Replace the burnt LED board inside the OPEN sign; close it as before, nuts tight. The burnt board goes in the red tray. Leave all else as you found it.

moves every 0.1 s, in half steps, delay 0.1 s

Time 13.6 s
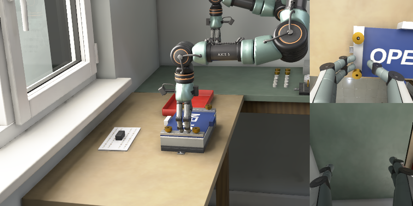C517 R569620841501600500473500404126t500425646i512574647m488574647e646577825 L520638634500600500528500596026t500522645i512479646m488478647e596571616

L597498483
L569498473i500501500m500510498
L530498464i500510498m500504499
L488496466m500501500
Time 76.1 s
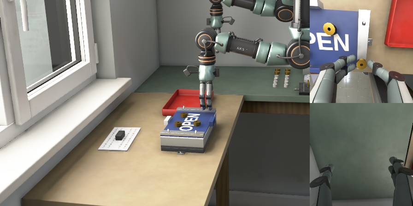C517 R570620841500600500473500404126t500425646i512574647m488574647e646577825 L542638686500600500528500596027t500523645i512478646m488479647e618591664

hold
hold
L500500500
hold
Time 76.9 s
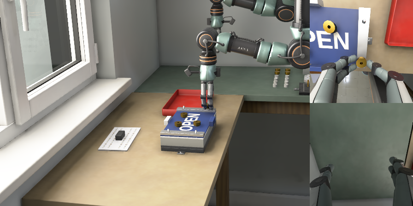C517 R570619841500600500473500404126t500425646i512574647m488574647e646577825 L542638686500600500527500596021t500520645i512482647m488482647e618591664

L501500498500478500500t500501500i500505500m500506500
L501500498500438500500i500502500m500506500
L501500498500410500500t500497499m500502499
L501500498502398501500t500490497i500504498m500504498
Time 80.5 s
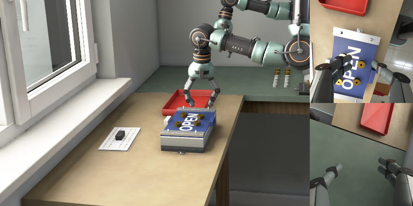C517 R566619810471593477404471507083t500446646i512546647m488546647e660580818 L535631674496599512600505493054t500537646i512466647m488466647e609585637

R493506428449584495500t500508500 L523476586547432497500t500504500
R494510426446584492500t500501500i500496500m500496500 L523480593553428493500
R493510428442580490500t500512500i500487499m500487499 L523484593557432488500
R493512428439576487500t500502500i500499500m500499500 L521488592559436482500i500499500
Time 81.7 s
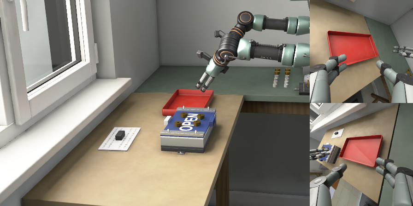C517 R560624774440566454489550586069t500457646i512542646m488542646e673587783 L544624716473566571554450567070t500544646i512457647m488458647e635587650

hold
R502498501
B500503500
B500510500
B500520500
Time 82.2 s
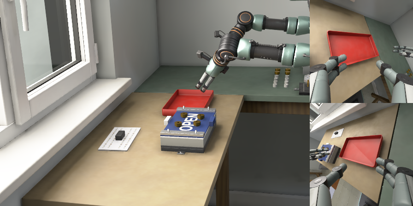C517 R560624774440566454489550586069t500457646i512543646m488543646e672587781 L544624716474566570555450567070t500544646i512457647m488458647e634587648

R500498494500500500500 B500531500
B500541500
B500549500
B500556500
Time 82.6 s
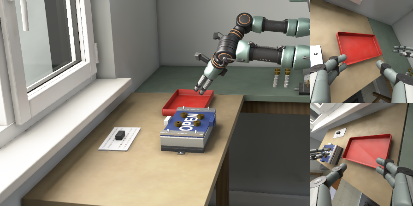C517 R557624762440566454489550586069t500457646i512543646m488543646e669587770 L540624705473566570555450567070t500544646i512457647m488458647e631587637

B500560500
B500564500
R501498498 B500566500
B500565500
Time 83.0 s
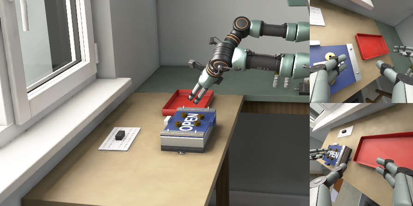C517 R549624737440566454489550586069t500457646i512543646m488543646e662587745 L533624679474566570555450567070t500544646i512457647m488458647e624587612

B500565500
B500561499
B500555499
B500548500
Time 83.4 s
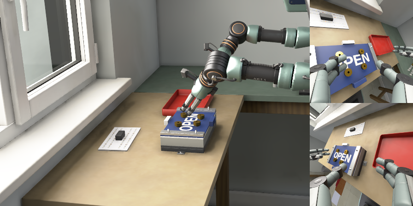C517 R541624709440566454489550586069t500457646i512543646m488543646e654587718 L525624651474566571555450567070t500544646i512457647m488458647e616587584

B500541500
B500530500
B500522500
B500511500
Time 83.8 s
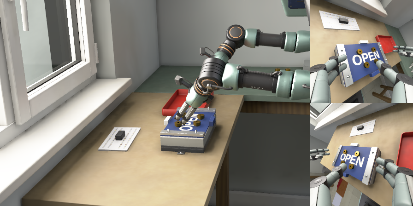C517 R536624691440566454489550586069t500457646i512543646m488543646e649587700 L520624633474566571555450567070t500544646i512457647m488458647e611587567

hold
hold
hold
hold
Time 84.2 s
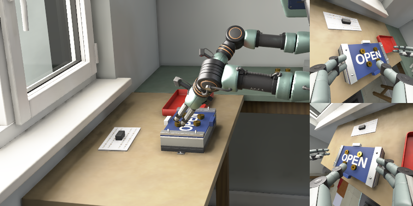C517 R536624689440566454489550586069t500457646i512543646m488543646e648587698 L519624631474566571555450567070t500544646i512457647m488458647e610587564

hold
hold
hold
hold
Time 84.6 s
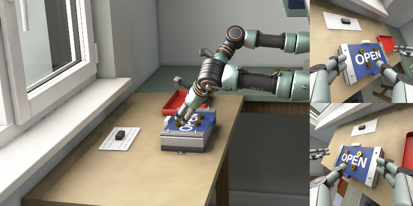C517 R536624689440566454489550586069t500457646i512543646m488543646e648587698 L519624631474566571555450567070t500544646i512457647m488458647e610587564

R502502501 L502502501
R502520501 L502520501
R501540498 L501540498
R499554497 L499552497
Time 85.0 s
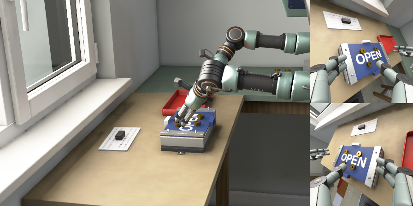C517 R536626689440566454489550586069t500457646i512543646m488543646e648587697 L519626631474566570555450567070t500544646i512457647m488458647e610587564

R501560498 L499558497
R501554498 L500552500
R501540498 L501540503
R499524489 L505524510
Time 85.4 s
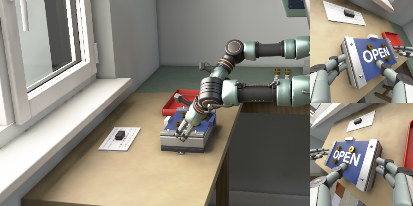C517 R536639689440566454489550586069t500457646i512543646m488543646e646587695 L519638631474566571555450567070t500544646i512457647m488458647e609587566

R496512480 L508512520
R497502473 L511502523
R498496474 L511496523
R500494475 L512494521
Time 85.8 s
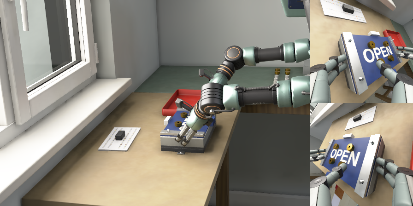C517 R535642685440566455489550586072t500457646i512546646m488546646e645588689 L520642635473566570555450567072t500544646i512455647m488455646e611588572

R498496476i500495501m500495501 L511496523i500505500
R496496480i500491501m500491501 L509498518i500509501m500509501
R497496484i500486501m500487501 L506498515i500513501m500513501
R498492489495498502500i500483501m500483501 L504492512504502499500i500517501m500516501
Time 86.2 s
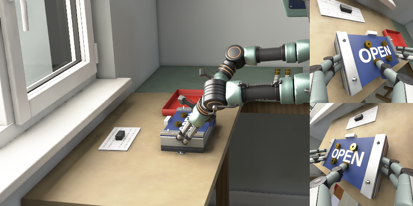C517 R535641682440567456490548587080t500457646i512554646m488554646e645588686 L522641637472567569555452568081t500544646i512446646m488446646e613588575

R498482489i500480501m500481501 L505482510506502502500i500519501m500519501
R498466489496498505500i500478501m500478501 L503466510i500522500m500521500
R499452489i500476500m500476500 L503452510508502503500i500524500m500524500
R499446489i500474500m500475500 L506448508i500526500m500526500
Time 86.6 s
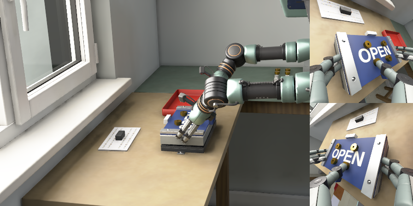C517 R535638683439567457490548587080t500457646i512554646m488554646e646587685 L522638637471567569555453569081t500544646i512446646m488446646e614587575

R499446489494496504500i500473499m500474499 L505446510i500527499m500527499
R497452490i500472499m500472499 L502452511i500528499m500528499
R497458490i500471498m500471498 L502458511i500529498m500529498
R496468488i500471498m500471498 L502468511i500529498m500530498
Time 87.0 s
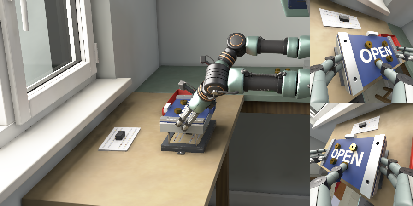C517 R535629683438566457489547588077t500456646i512551646m488551646e647587686 L522629636470566569555453569078t500544646i512449646m488449646e615587574

R496476486i500470497m500471497 L502476511i500530497m500530497
Ri500470497m500471497 L504484514i500529497m500530497
Ri500470496m500470496 Li500529497m500530497
R497492484i500470496 Li500529497m500530497
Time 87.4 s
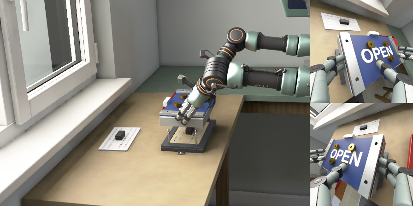C517 R535625684438566457490547588074t500456646i512547646m488547646e647587686 L521625635470566569555453569074t500544646i512453646m488453646e615587573

Ri500469496m500470496 Li500530496m500530496
R498494482493496502500m500470496 Lm500531496
Ri500469496 Li500530496
Rm500470496 Li500530496m500531496
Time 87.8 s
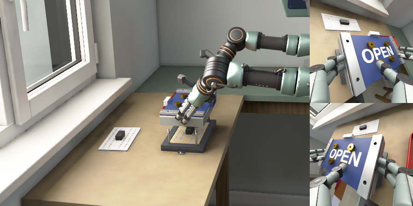C517 R535625684439567458490546588072t500456646i512545646m488545646e648587686 L521625635470567568555454569072t500544646i512455646m488454646e615587573

R496492482i500469496m500470496 Li500530496m500531496 B500501500
Rm500470496 Li500530496m500531496 B500503500
Ri500469496m500470496 Li500531496m500532496 B500504500
Ri500469496m500469496 B501505500
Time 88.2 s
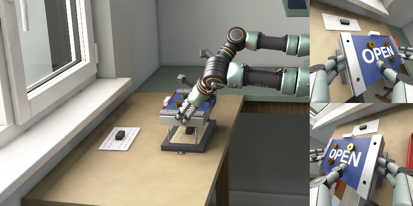C517 R535625684439567458490546588071t500456646i512545646m488544646e647587686 L521625634470567568555454570072t500544646i512456646m488455646e615587573

Ri500468496 L507494517 B501506500
Lm500531495 B501507500
Lm500531495 B501508500
B501509500
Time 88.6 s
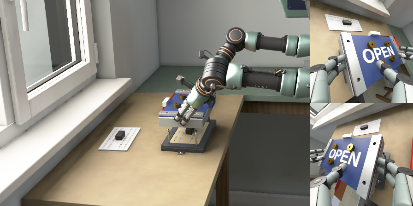C517 R534625681439567458490546588070t500456646i512544646m488543646e647587684 L520625632470567568555454570071t500544646i512456646m488456646e614587570

B501509500
Ri500469495 Lm500532495 B501510500
Rm500470496 Li500531495 B501510500
Ri500468495 B501510500
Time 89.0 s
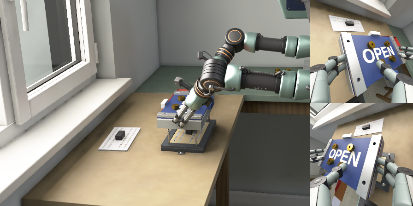C517 R532625677438567458490546588070t500456646i512543646m488543646e645587680 L518625628470567568555454570071t500544646i512456646m488456646e613587566

B501510500
B501510500
B501510500
B501510500
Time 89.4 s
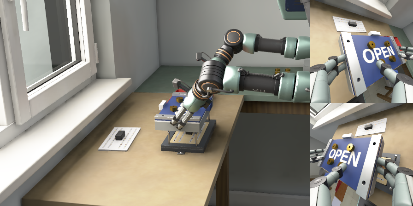C517 R530625673438567458490546588070t500456646i512543646m488543646e643587675 L516625623470567568555454570071t500544646i512456646m488456646e610587561

B501510500
B501510500
Lm500533495 B501509500
B501508500
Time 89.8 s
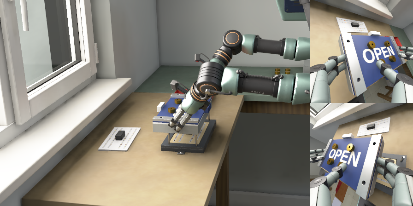C517 R529625669439567458490546588070t500456646i512543646m488543646e642587672 L515625619470567568555454570071t500544646i512456646m488456646e609587558

B501508500
B500507500
B500505500
B501504500
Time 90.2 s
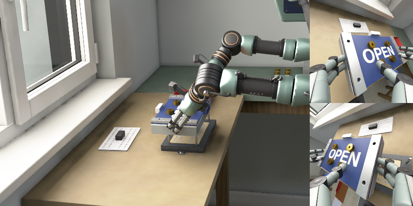C517 R528625666439567458490546588070t500456646i512543646m488543646e640587669 L514625616470567568555454570070t500544646i512457646m488457646e608587555

B501504500
hold
B500501500
Lm500533494
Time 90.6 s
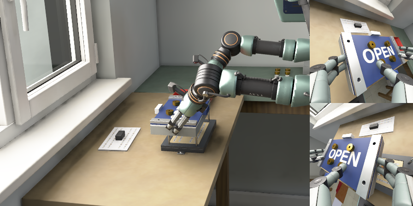C517 R527625665439567458490546588070t500456646i512543646m488543646e640587667 L513625615470567568555454570070t500544646i512457646m488457647e607587553

B500501500
Li500531496 B500502500
B500504500
B500505501
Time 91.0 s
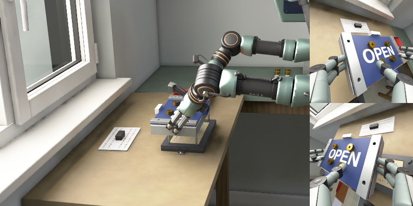C517 R527625665438567458490546588070t500456646i512543646m488543646e640587667 L513625615470567568555454570070t500544646i512457646m488457646e607587553

B501505501
B501506500
B501507499
B501508500
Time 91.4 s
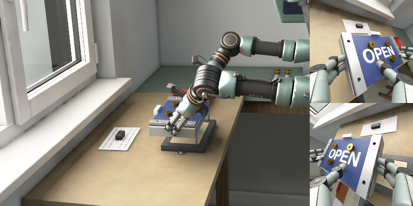C517 R526625662439567458490546588070t500456646i512543646m488543646e639587665 L512625612469567568555454570070t500544646i512457647m488457646e606587551

B501508500
B501509500
B501510500
Lm500532495 B501510500
